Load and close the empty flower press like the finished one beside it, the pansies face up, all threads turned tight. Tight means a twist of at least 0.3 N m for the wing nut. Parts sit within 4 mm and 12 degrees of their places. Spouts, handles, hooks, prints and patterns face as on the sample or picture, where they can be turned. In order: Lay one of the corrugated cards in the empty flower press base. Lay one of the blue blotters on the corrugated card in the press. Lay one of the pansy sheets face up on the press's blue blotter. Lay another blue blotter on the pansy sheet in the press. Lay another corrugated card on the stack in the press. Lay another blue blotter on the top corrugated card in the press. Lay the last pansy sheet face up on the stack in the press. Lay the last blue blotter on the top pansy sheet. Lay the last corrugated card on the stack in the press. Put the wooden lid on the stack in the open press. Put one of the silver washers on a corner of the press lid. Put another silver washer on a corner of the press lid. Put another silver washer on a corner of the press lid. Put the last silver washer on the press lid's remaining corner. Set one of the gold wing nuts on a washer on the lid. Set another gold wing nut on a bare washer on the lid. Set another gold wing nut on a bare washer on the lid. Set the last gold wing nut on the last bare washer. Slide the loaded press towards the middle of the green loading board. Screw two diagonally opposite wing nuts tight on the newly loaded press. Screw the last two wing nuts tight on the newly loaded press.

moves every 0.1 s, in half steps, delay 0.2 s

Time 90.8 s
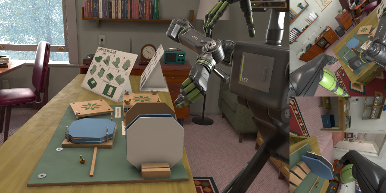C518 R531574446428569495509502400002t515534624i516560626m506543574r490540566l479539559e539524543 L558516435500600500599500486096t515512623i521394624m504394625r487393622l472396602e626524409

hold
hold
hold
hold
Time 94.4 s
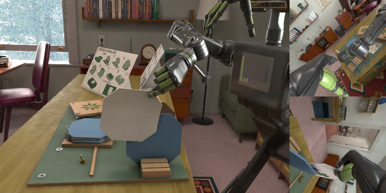C518 R501562440416554495505499400000t514541624i517552625m506545562r490543556l478541551e539526543 L558516435500600500599500486096t515512623i521394624m504394625r487393622l472396602e626524409

R427494519513488527500
R446502535521482524500
R467508546527480523500
R483510552529478522500
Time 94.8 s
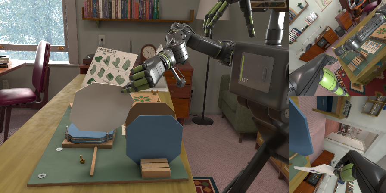C518 R486561442408540493510507401000t514541624i517552625m506545562r490543556l478541551e538527543 L558516435500600500599500486096t515512623i521394624m504394625r487393622l472396602e626524409

R492514552533478519500
R492512552533480519500e501472534
R492514552531480518500e503470533
R492514552532480516500t505522490e502474532
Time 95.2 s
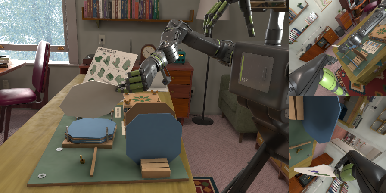C518 R481563452405527485523531408000t514541624i517552625m506545562r490543556l478541551e536524552 L558516435500600500599500486096t515512623i521394624m504394625r487393622l472396602e626524409

R491514554534478517500e502476530
R491512554531478518500e502482532
R492514555531480518500e494498538
R492512555533480519500e488508541
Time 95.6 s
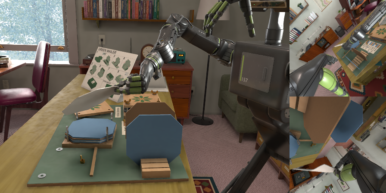C518 R479566464405518474532558425000t514541624i517552625m506545562r490543556l478541551e536517562 L558516435500600500599500486096t515512623i521394624m504394625r487393622l472396602e626524409

R492512552534480517500e487514543
R490514551534478517500e492512538
R492514552533478519500e493512539
R492510552533478519500e496508538
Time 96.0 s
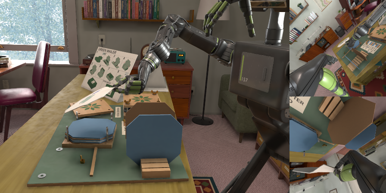C518 R477570474408513463532579447000t514541624i517552625m506545562r490543556l478541551e534519572 L558516435500600500599500486096t515512623i521394624m504394625r487393622l472396602e626524409

R492510552533480519500e499502533
R490512551531480518500t506522491e498508535
R490512551531478518500e497512537
R490512551533478519500e496518538
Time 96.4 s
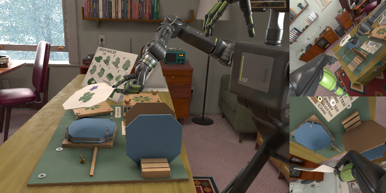C518 R475572483413510453527591469000t514541624i517552625m506545562r490543556l478541551e534520578 L558516435500600500599500486096t515512623i521394624m504394625r487393622l472396602e626524409

R492510552533478519500e498512535
R492512552533480519500e501512534
R490510551533480519500e501514534
R490512551533478519500e502512532
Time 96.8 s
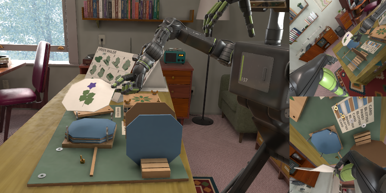C518 R473575494420511441517599496000t515541624i517552625m506545562r490543556l478541551e533522587 L558516435500600500599500486096t515512623i521394624m504394625r487393622l472396602e626524409

R491510549531478518500e502516532
R492522543528482516500e499524529
R495536531519488512500
R498534517512494508500
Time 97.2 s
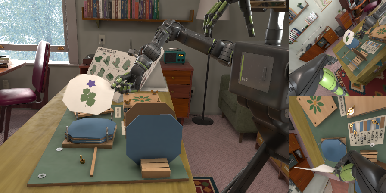C518 R471578504428516432502598521000t515541624i517552625m506545562r490543556l478541551e534525595 L558516435500600500599500486096t515512623i521394624m504394625r487393622l472396602e626524409

R499516506505498503500
R502502501
hold
hold
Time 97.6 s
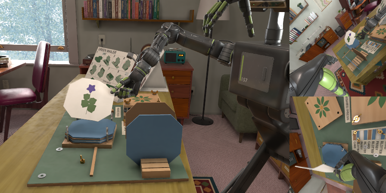C518 R470584507430518430496596529000t515541624i517552625m506545562r490543556l478541551e533529597 L558516435500600500599500486096t515512623i521394624m504394625r487393622l472396602e626524409

hold
hold
R503498499
hold
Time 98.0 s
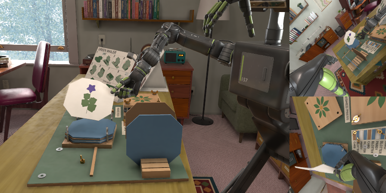C518 R470584507430518431496596529000t515541624i517552625m506545562r490543556l478541551e533529597 L558516435500600500599500486096t515512623i521394624m504394625r487393622l472396602e626524409

hold
hold
R501514498496502487500
R500530496494506472500
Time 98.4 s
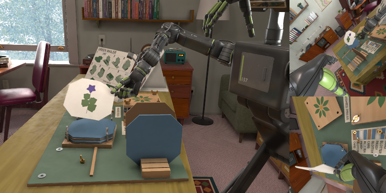C518 R470584507430518431496596529000t515541624i517552625m506545562r490543556l478541551e533529597 L558516435500600500599500486096t515512623i521394624m504394625r487393622l472396602e626524409

R501544494495506475500
R501552494496504482500
R501550498497500487500
R501542503500500491500
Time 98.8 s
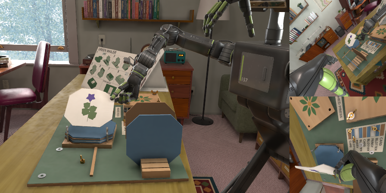C518 R470594506432527432514596525000t515541624i517552625m506545562r490543556l478541551e531533594 L558516435500600500599500486096t515512623i521394624m504394625r487393622l472396602e626524409

R501536503500498491500t507522490
R501532503499498488500
R500530504502498487500e495514488
R500530504502498487500e496510489
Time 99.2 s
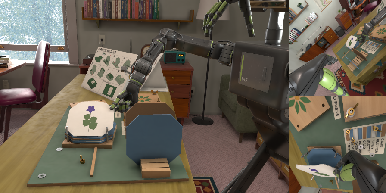C518 R470603506435532432521595524000t515541624i517552625m506545562r490543556l478541551e530537593 L558516435500600500599500486096t515512623i521394624m504394625r487393622l472396602e626524409

R501528503500498487500
R503526504501500489500t505517493i503482492
R501512503501500494500t502506498i501494498
R502498501t500499500i500501500
